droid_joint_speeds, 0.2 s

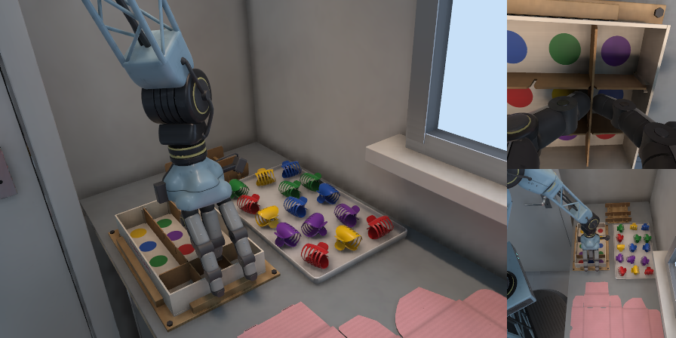R joints -5 27 -2 128 -7 29 129, 542 5 52, -6 -8 -100, -49 -87 10, 0, tips 0 -13 175, 30 95 176, 0 10 177, -30 95 176. Torso joints 459. Base. Camera 47 -392 527, 77 45 -46, 47 -88 -8

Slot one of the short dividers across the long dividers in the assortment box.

[0.00, 0.00, 0.00, 0.00, 0.00, 0.00, 0.00, 0.97, 0.000, -0.025, 0.002, 0.000, 0.018, -0.008, 0.000, 0.023, 0.002, 0.000, 0.018, -0.008, 0.000, 0.000, 0.000, 0.00]
